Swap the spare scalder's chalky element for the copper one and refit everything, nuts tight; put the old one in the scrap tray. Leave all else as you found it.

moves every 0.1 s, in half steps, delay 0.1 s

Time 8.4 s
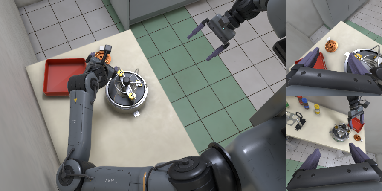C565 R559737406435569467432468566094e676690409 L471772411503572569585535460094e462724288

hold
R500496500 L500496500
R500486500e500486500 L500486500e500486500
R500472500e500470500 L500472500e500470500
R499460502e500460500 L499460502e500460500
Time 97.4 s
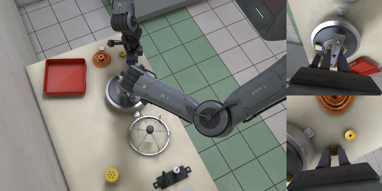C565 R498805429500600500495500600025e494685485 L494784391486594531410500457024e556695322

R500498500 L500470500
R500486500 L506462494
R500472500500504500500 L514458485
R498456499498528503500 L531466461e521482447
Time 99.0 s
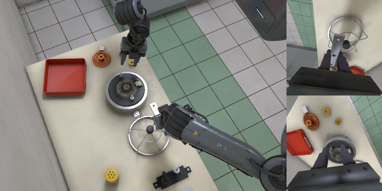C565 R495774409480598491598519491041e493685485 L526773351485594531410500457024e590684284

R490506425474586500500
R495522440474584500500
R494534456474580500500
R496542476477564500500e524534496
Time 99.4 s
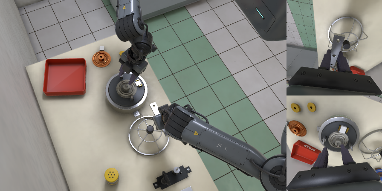C565 R493777394473596488571511431041e496693474 L526772351486594531410500457024e590684284

R498544492482542498500
R498540499491522499500
R499532502497506501460
R500516500
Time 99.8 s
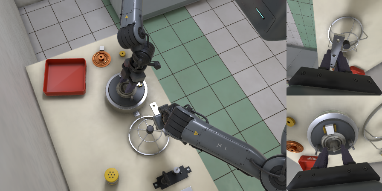C565 R492786390469594486542500409041e501699473 L526772351486594531410500457024e590684284

hold
R500500500
hold
hold
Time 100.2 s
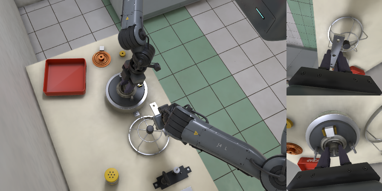C565 R492788390469594485543500410026e501700474 L526772351486594531410500457024e590684284

hold
hold
R500488500
R500474500
R498468499
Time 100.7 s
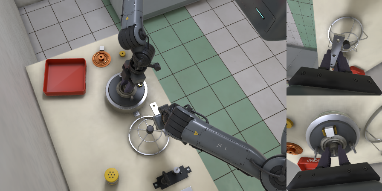C565 R493787390469594485543500410026e501700474 L526773351486594531410500457024e590684284

R500468500
R500468500
R497468501e491490495
R489460503e488484497
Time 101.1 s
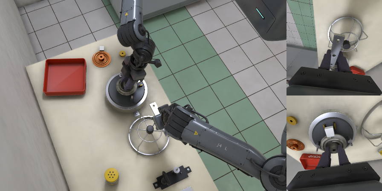C565 R493780390469594485543500410026e500699474 L526772351486594531410500457024e590684284

R474454505
R445468513
R417486520
R404496523
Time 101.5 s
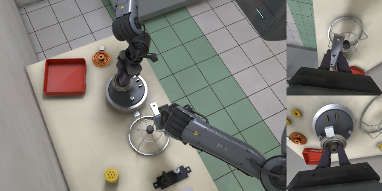C565 R486772392469594485543500410026e497695476 L526772351485594531410500457024e590684284

R402498522
R404498523e485472512
R404498523
R404496523
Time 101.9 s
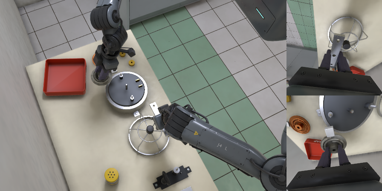C565 R465772397469594486543500410026e495689480 L526772351485594531410500457024e590684284

R404498523
R402498522
R404498523
R404500523
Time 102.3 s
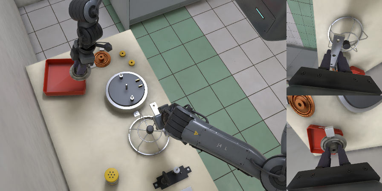C565 R443772402469594485543500410026e492685478 L526772351485594531410500457024e590684284

R412512521
R439542514
R470572507e507518450
R492576502
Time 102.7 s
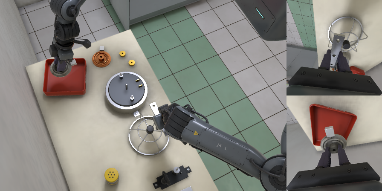C565 R424776406469594485543500410026e491684470 L526772351485594531410500457024e590684284

R497558501
R502532501
hold
hold
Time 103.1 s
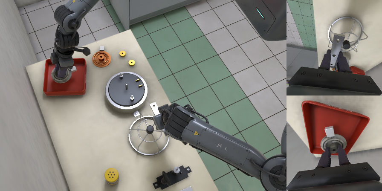C565 R423789407469594485543500410026e493689462 L526772351486594531410500457024e590684284

hold
hold
hold
R500516500
R500534500
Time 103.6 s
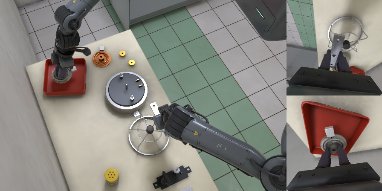C565 R423789407469594485543500410026e493689462 L526772351486594531410500457024e590684284

R501542498
R498540499
R498532499
R500524500500500500512
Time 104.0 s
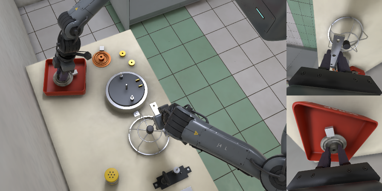C565 R423797407469594485543500410026e496692454 L526772351486594531410500457024e590684284

hold
R500502500
hold
hold
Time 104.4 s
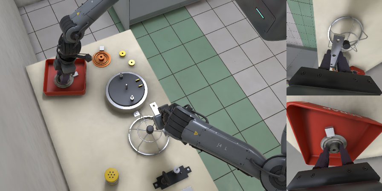C565 R423800407469594485543500410038e498693449 L526772351485594531410500457024e590684284

hold
hold
R500488500
R500478500
R499474502
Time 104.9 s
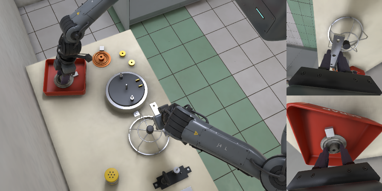C565 R424800406469594485543500410038e498693451 L526772351486594531410500457024e590684284

R500472500
R500458500506490499500
R503442502511476497500
R519428512516460493500e472450546
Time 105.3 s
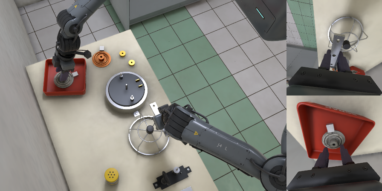C565 R424793407470594486546501411038e494690459 L526773351486594531410500457024e590684284

R542428531520450491500e471446562
R565452547520448491500
R583482556517450492500
R592498561515454491500
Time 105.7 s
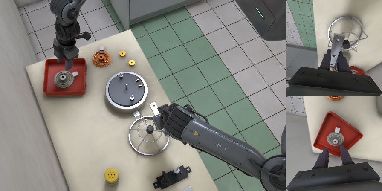C565 R432778413478597490573509432038e489680472 L526772351485594531410500457024e590684284

R590502563514454490500
R590506563512454488500
R589514562512452488500e510486556
R573540550513448487500
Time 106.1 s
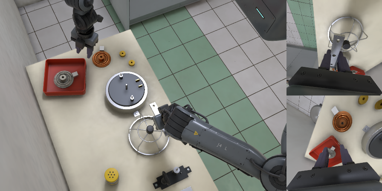C565 R452778426488599494593509463038e491678489 L526772351486594531410500457024e590684284

R553566535511446486500
R532570517507456488500
R512556507504472493500
R500530500502486497500
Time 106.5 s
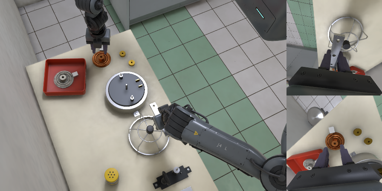C565 R464790435498600500600502501038e492680490 L526773351486594531410500457024e590684284

R499510502
hold
R500500500
hold
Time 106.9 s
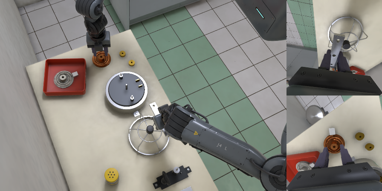C565 R464794435500600500600500507038e493682488 L526772351485594531410500457024e590684284

hold
hold
R499520497500504500500
R499538497500510500500
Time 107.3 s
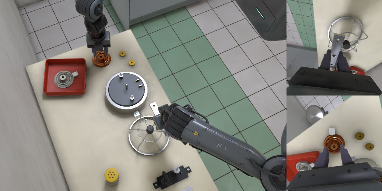C565 R464794435500600500600500507038e493682488 L526772351486594531410500457024e590684284

R502540497
R498532499
R500518500
hold
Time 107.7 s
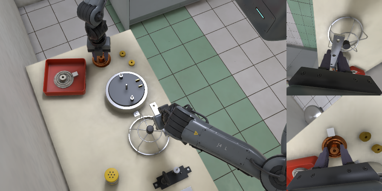C565 R464802434500600500600500503038e494686484 L526772351486594531410500457024e590684284

hold
R497500501500500500462
hold
hold
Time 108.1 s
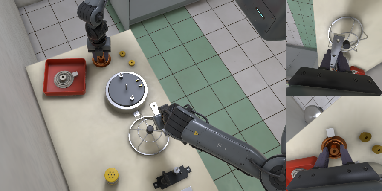C565 R464803434500600500600500503038e494687483 L526772351486594531410500457024e590684284

hold
hold
hold
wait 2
R500490500
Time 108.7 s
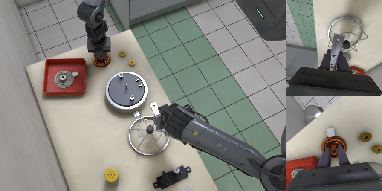C565 R464803434500600500600500503026e494687483 L526772351486594531410500457024e590684284

R500478500
R498474499
R498470499500502500500
R500458500498512499500
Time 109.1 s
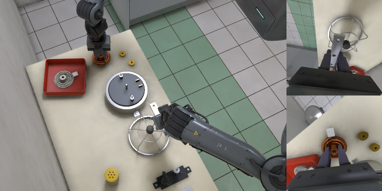C565 R464799434500600500600500503026e493685485 L526772351486594531410500457024e590684284

R499444502500520500500e493472524
R500426500500530500500e491466525
R501414494500538500500e493466526
R514420478500544500500e494476513
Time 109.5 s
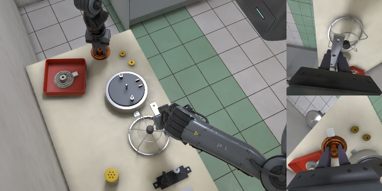C565 R464784434500600500599500484026e492679490 L526772351485594531410500457024e590684284

R529436457500548500500e494490494
R542464436500546500500e493506472
R551488426499542497500e493518454
R556498421499540497500e491514443
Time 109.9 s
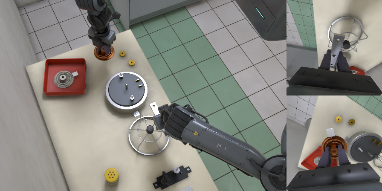C565 R471773423500600500587500451026e491677490 L526773351486594531410500457024e590684284

R554498420500538500500e488502436
R551498421500538500500e486494431
R553500422500540500500e488492424
R552500424500540500500e493496423
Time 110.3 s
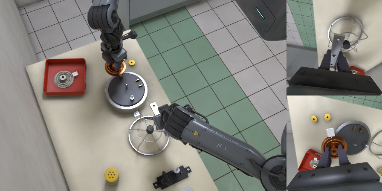C565 R483773406500600500569500428026e489678476 L526773351486594531410500457024e590684284

R550502427500540500500e504510429
R536512445500534500500e511520448
R524520465498526499500e512522465
R511514486498514499500
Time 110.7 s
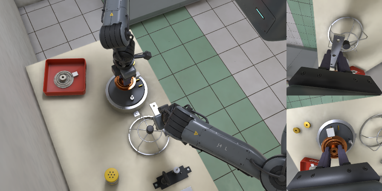C565 R493775392500600500547500412026e489680461 L526772351486594531410500457024e590684284

R502504497500504500500
hold
hold
R500506500
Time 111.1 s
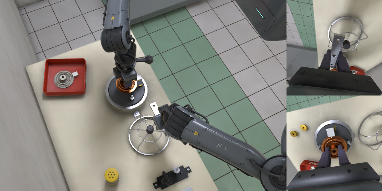C565 R493777391500600500543500410026e490682459 L526772351486594531410500457024e590684284

R500512500
R500516500
R498516499
R498510499
